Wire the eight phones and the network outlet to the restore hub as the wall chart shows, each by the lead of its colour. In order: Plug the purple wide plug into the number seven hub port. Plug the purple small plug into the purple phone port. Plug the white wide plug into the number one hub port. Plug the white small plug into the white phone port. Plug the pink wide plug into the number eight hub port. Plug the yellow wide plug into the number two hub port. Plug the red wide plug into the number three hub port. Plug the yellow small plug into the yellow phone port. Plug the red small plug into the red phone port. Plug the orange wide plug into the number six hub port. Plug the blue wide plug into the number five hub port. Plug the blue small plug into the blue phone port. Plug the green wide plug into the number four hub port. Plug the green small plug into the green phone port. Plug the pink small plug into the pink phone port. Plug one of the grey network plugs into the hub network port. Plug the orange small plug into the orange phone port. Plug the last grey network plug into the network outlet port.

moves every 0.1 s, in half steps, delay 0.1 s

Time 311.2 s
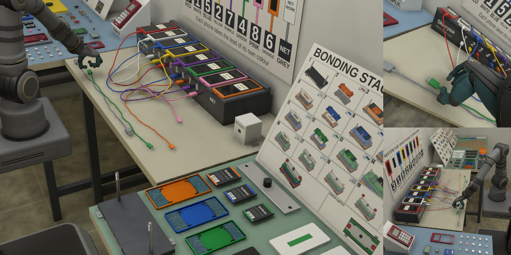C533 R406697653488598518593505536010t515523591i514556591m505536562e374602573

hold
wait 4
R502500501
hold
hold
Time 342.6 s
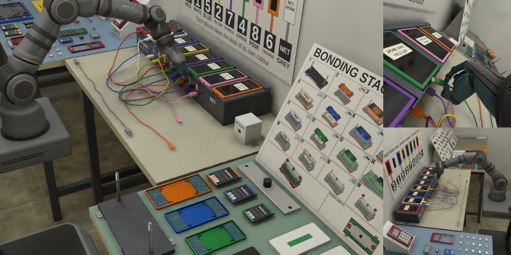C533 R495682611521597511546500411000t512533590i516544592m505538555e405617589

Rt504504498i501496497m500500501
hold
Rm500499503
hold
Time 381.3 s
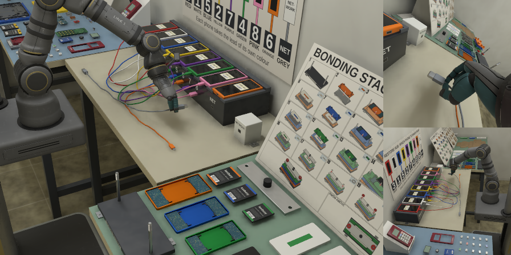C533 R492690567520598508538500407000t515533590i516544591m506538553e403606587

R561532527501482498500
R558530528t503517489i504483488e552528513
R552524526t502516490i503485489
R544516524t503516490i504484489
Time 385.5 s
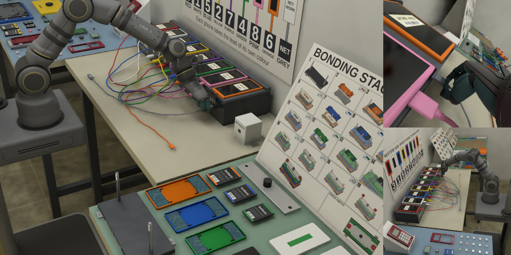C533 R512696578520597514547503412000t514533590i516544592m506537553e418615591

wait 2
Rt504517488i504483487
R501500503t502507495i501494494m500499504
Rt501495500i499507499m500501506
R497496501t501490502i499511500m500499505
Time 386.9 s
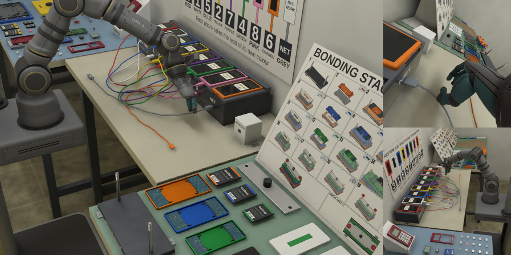C533 R502691567523597507513503401011t514523591i514556591m505537562e413612591

R465514444501574503500
R468514443501574503500
R468514443501574503500
R467514445502572501500
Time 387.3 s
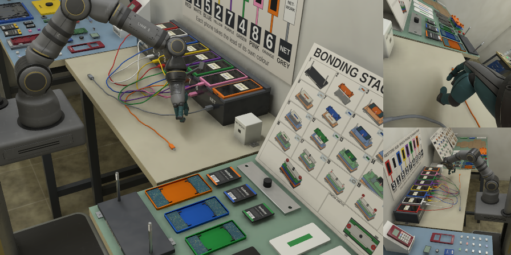C533 R497693558523597498475504403011t514523591i514556591m505537562e417615591

R467512445502572501500
R467512445502572501500e538530477
R468512443502572501500
R468514446502570501500
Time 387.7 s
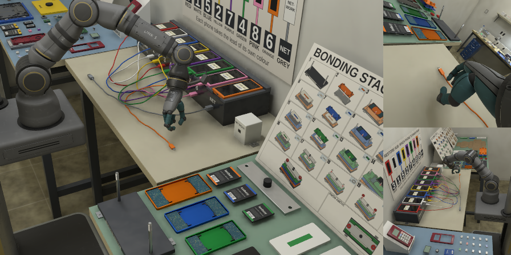C533 R491695548520597490437505422011t514523591i514556591m505537562e423620590

R475510454502558501500
R480508466502544501500
R488504480500528500500
R494502490
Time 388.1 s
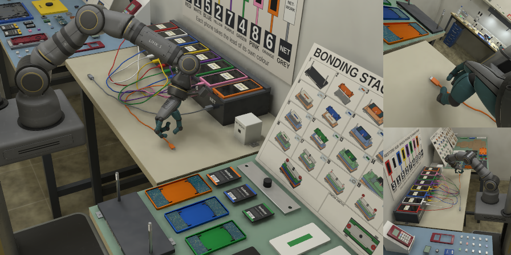C533 R486697540515598485414505449011t514523591i514556591m505537562e429625585

R497500496500506500500
hold
hold
hold
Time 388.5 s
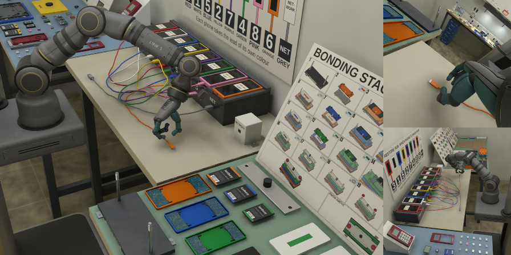C533 R486697540515598484413505451011t514523591i514556591m505537562e430625585

R503522499t500502500i500498500
R503540499t500504498i501495498m500500499
R501546498t500501500i500498500m501500500
R500534500t501505498i501495498m500500499
R500520500t501511496i502490496m500500498
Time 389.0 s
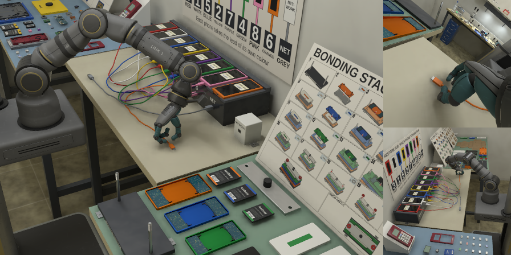C533 R486702540515598484413505451007t515525590i515553590m505536562e431627585

R500510500t500499500i500499500m500500501
Rt499496502i499504502m500500501
Rt499493503i498507503
R500502500i499507503
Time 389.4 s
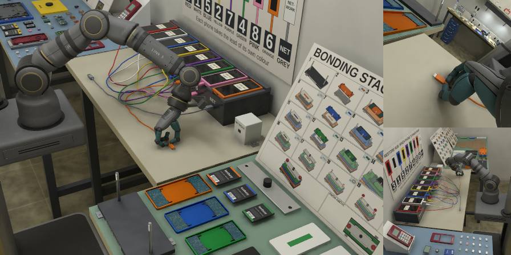C533 R486704540515598484413505451003t515528589i515550589m505536562e432628585

Rt500496502i499506503
Ri499506503
Rt500500501i499501502
Rt500503501i500497502
R502502501
Rt500504500i500496501
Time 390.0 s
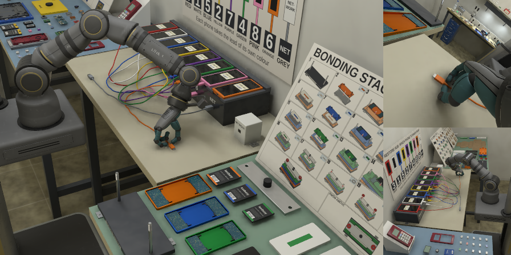C533 R486704540515598484413505451005t515526590i515552591m505536562e432628585

Rt500504500i501496501
Ri501495500
Rt500503500
R503504499t500503500i500495500
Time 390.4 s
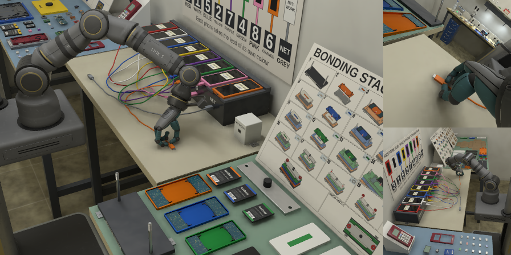C533 R486704540515598484413505451000t515531591i516547592m505536562e432628585

Rt500502499i500497499
Rt500503498i500496498m500500499
Rt501504498m500500498
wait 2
R502498501
R502492501500498500500
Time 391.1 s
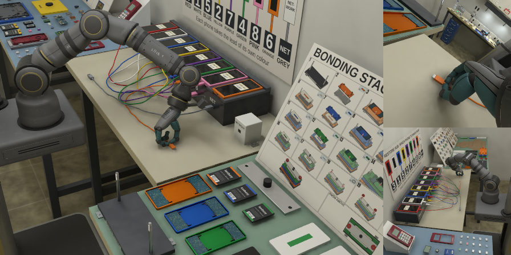C533 R486704540515598484413505451000t515531590i516545591m505536560e432628585

R502474501500496500500
R504454505500492500500m500500499
R512448516499476502500
R519452527499456502500m500500498
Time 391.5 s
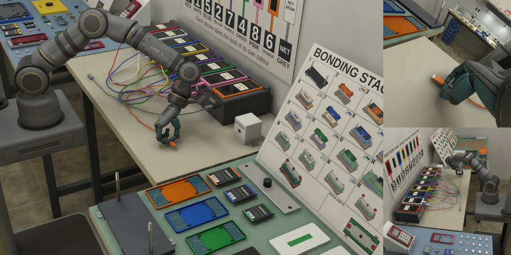C533 R486699540515598485414505448000t515532590i516545591m505537560e430625586

R526464535499442502500
R529470539499436502500
R530474540497436501500
R530474540497436501500
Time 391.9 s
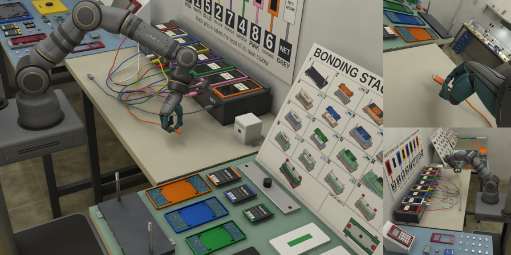C533 R491693546518598490436504424000t515532590i516545591m505537558e424620589

R530474540497436501500
R530474540499436502500
R530474540499436502500
R530474540497436501500
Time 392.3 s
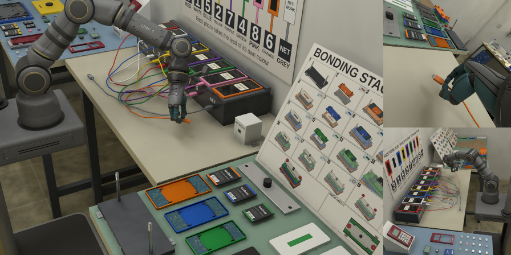C533 R496689553520598496469503405000t515532590i516545591m505537558e418615590

R530474540498436499500
R532474541498434499500
R532474541498434499500
R533474539498436499500
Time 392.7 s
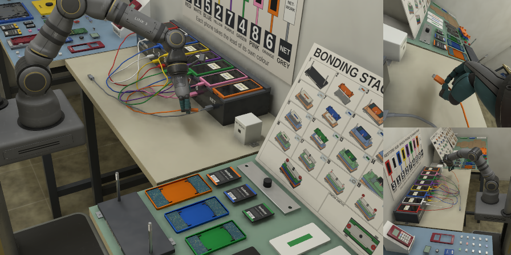C533 R501685560520598502502502400000t515532590i516545591m505537558e414612590

R537480541498440499500
R543488542498444499500
R545500539498458499500
R541510530500476500500
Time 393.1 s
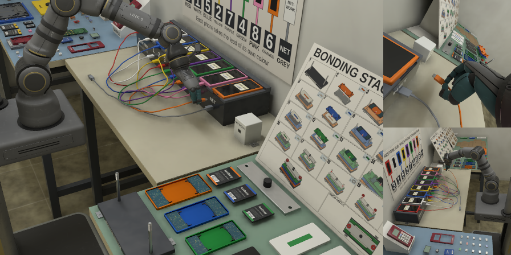C533 R507682567519598508538500407000t515532590i516545591m505537558e411610588

R529512518500490500500
R517508510500496500500
hold
hold
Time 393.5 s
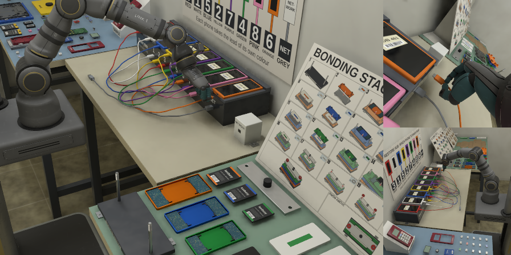C533 R512683571518598510548500412000t515532590i516545591m505537558e414612589

hold
R506496506
R511494513
R516494516
R516496513
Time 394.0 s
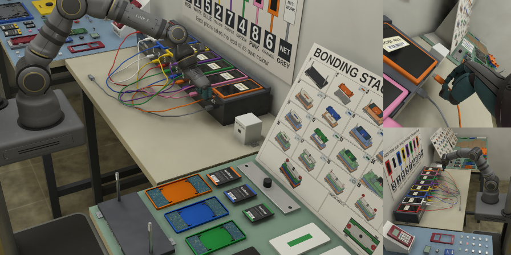C533 R513683572518598510548500412000t515532590i516545591m505537558e415613589

R514498508
R510498506
R509498505
Ri501496498
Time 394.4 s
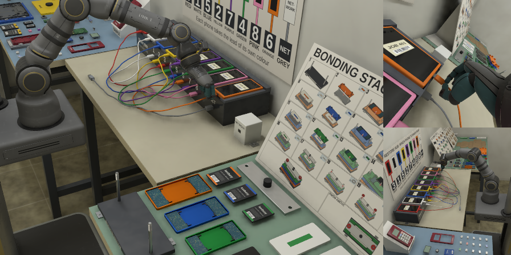C533 R515682574518598509548500412000t515532590i516545591m505537558e417614589

Rt501504498
R505500503t501505498i501495498
Rt501506497i501494497
hold
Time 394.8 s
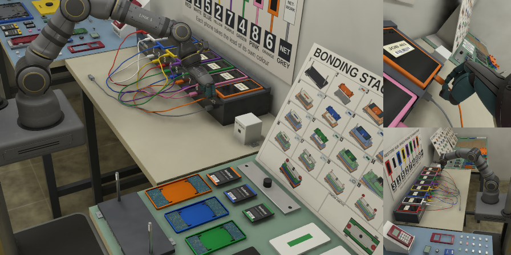C533 R516682574518598509548500412000t514532590i516545592m505537558e417614590

Rt501507496i501493496
Ri502492496
R509502505t502508495i502492495m500500499
R513502510t501509495i501491494
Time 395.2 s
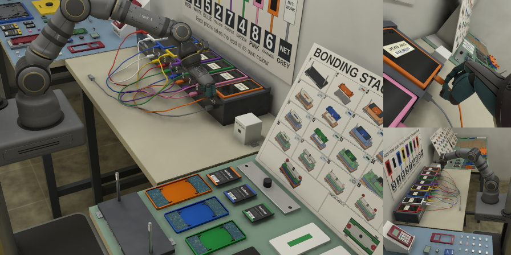C533 R516682573518598509548500412000t514532590i518545592m505537558e417614590

R519500515
R521498521t501510495i497490494
hold
Rt504511494i501489493m500500499
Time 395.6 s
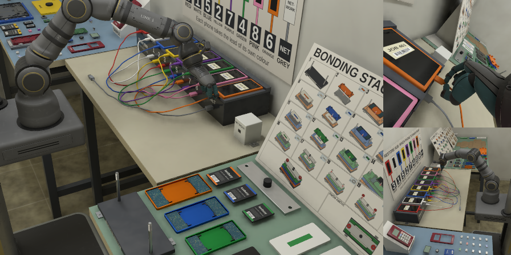C533 R517682574517598509547500412000t512533590i517545592m505536557e419616590

R511500513
R505502507t505512494i502488492
R503502504t505513493
R500500500i503487491m500501499
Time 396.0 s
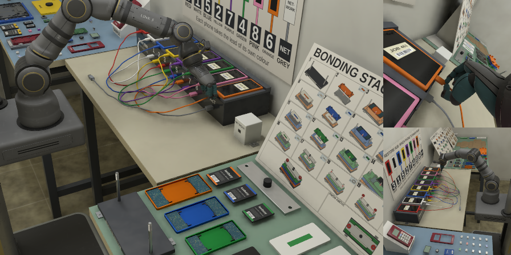C533 R517682574518598510548500412000t512533590i516545592m506536556e418615590

hold
R502500501t505514492i503486490
hold
Rt505515491i503485489m500500499
hold
Rt505516490
R502500501t504510494i502490493m500499501
Rt503499499i500502498m500499505
R500500500t503491502i499510500m500499507
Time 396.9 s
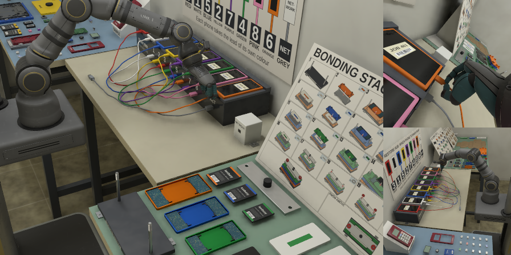C533 R516682574518598510548500412000t512533590i516545592m506537555e418615590

Rt503489502i499512500m500500505
Rt501490501i498511501m500500503
Rt500496500i499504500
hold
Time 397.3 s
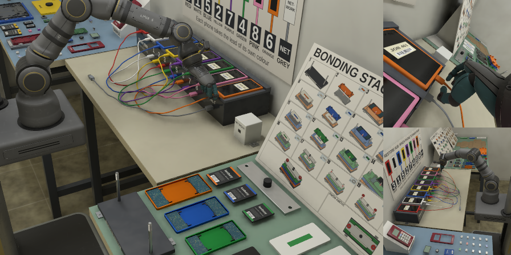C533 R516682574518598510548500412011t515522591i514557592m506536562e418615590

Rt500501500i500499500
hold
R498496499
R490482494
R475466491
R445456499
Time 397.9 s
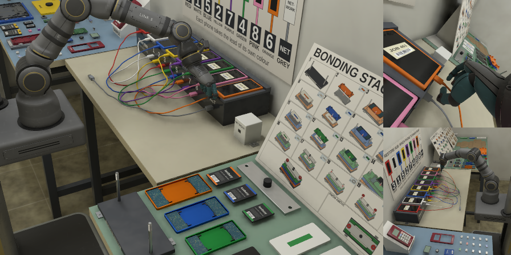C533 R516681574518598510548500412010t515523591i514556592m506536562e417614590

R417458513
R395472540500498500500
R390486562
R394496583500494500500
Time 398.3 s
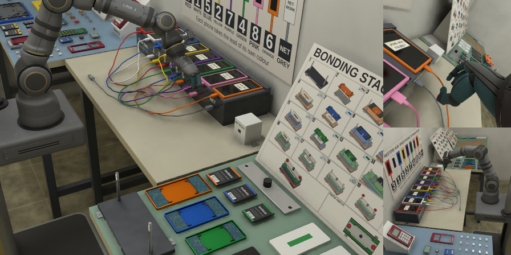C533 R499674578519598510549499413010t515523591i514556592m506536562e401606587

R401500596502492501500
R405502601502492501500
R408502604501490503500
R411502606499490502500
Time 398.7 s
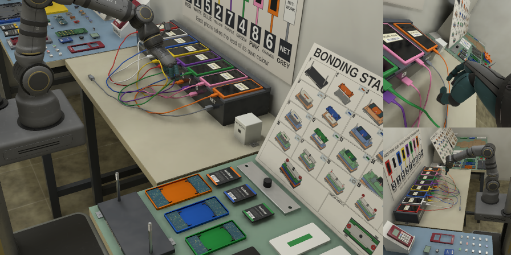C533 R482674595518598511553500415010t515523591i514556592m506536562e389602584

R410502608499490502500
R412502609499490502500
R410502608501490503500
R411502606502490501500
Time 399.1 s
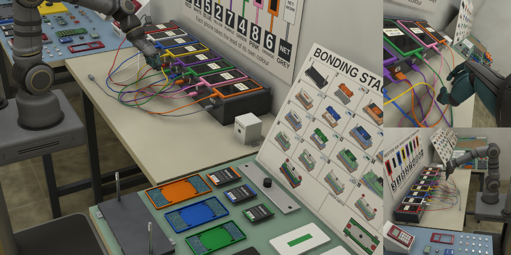C533 R469674611518598511557499418010t515523591i514556592m506536562e385602582

R416502602502490501500
R429500586500492500500
R444500567499494502500
R466500541
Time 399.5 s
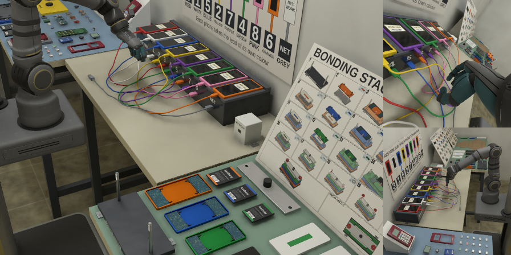C533 R454675629517598512562499421010t515523591i514556592m506536562e383602584

R484500521
hold
hold
hold
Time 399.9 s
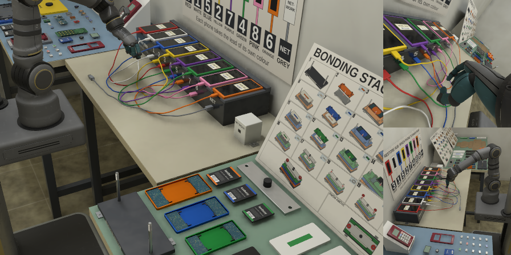C533 R451675632516598512562500422010t515523591i514556592m506536562e383602585

hold
R502500501 B500499500
R500500504 B499498500
R498500508 B499496500
R496500511 B499494500
R497500514 B499492500
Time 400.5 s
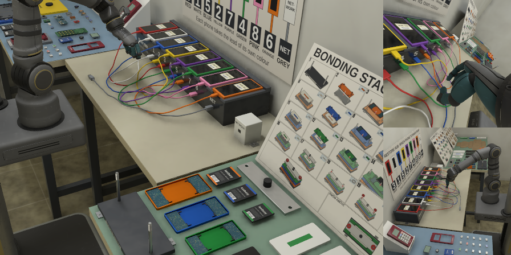C533 R451675631516598512562499422010t515523591i514556592m506536562e384602584

R496500519 B498491500
R495500522 B498490500
R493500526 B498489500
R493500528 B498488500
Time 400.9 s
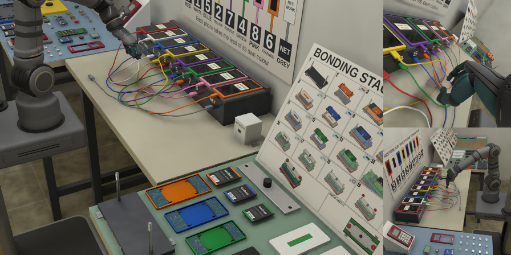C533 R451675631516598512562499422010t515523591i514556592m506536562e385602582

R491500532 B497486500
R490500534 B497485500
R489498535 B497484500
R489498535 B497484500
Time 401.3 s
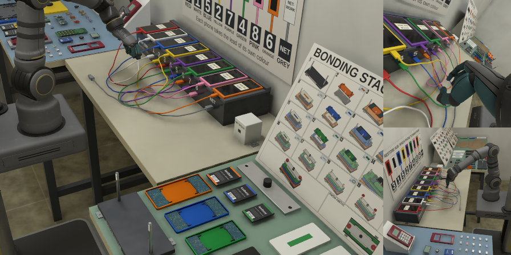C533 R451675631516598512562500422010t515523591i514556592m506536562e389603580

R490500538 B497483501
R489500540 B497483501
R489500540 B497483500
R489498540 B497483500
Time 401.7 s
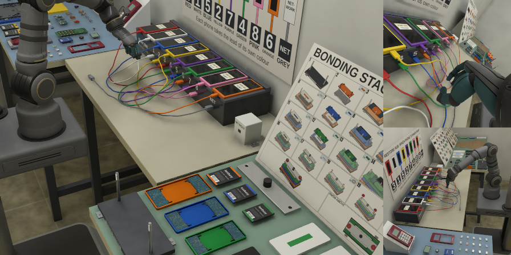C533 R452675631516598512562499422010t515523591i514556592m506536562e394604577

R488500539 B497483500
R489500537 B497484500
R489500537 B497485500
R489500535 B497485500
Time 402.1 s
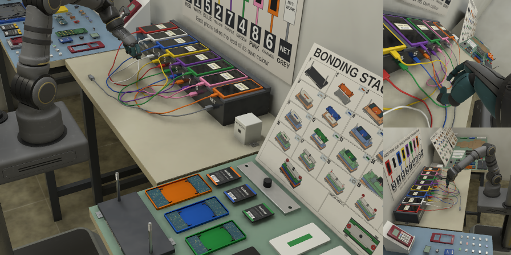C533 R451675631516598512562499422010t515523591i514556592m506536562e397605575

R490500534 B497485500
R492500530 B497486500
R493498528 B498488500
R493498526 B498490500
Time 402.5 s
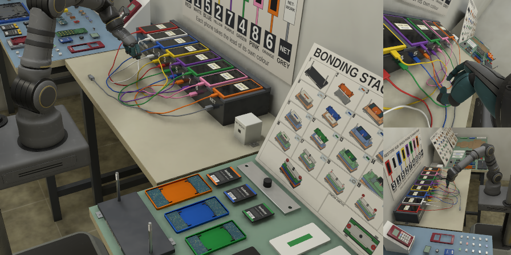C533 R451675631516598512562500422010t515523591i514556592m506536562e401607573

R495500522 B498491500
R494500519 B499492500
R497500514 B499493500
R499500511 B499495500
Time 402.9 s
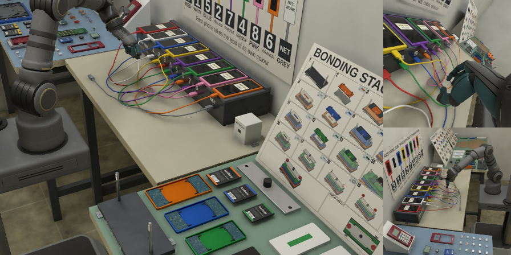C533 R451675632516598512562500422010t515523591i514556592m506536562e402608573

R499500506 B499497500
R500498504
hold
hold
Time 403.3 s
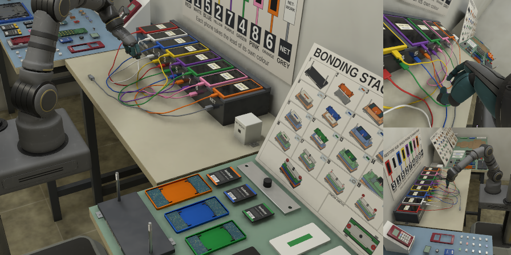C533 R451675632516598512562500422010t515523591i514556592m506536562e403609573

hold
R485506503502482501500
R467514507502462501500
R446520511502440501500
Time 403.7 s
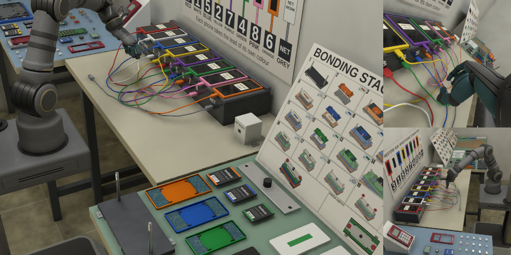C533 R450675633516598514566500425010t515523591i514556592m506536562e403609572

R435526514501428503500
R429528516503422504500
R429528517503422504500
R429528516503422504500
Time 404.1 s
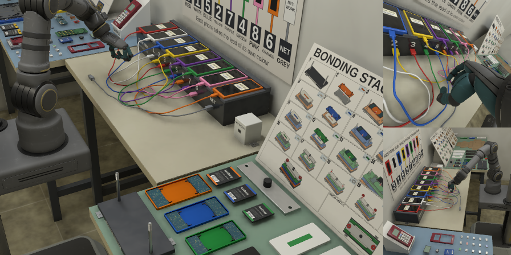C533 R439680635507598519591501458010t515523591i514556592m506536562e398605565

R429528516500422504500
R429530516500420504500
R430534518500420504500
R430542518500422504500
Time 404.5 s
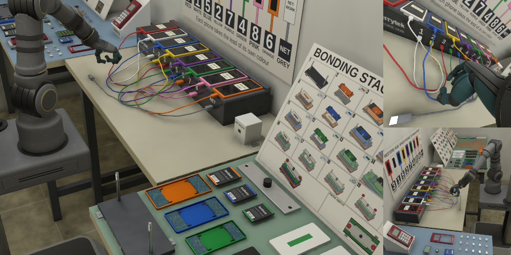C533 R424686639495598520599504510010t515523591i514556592m506536562e392602555

R431550517501424503500
R442552514501436503500
R457548508501450503500
R475534504501470503500
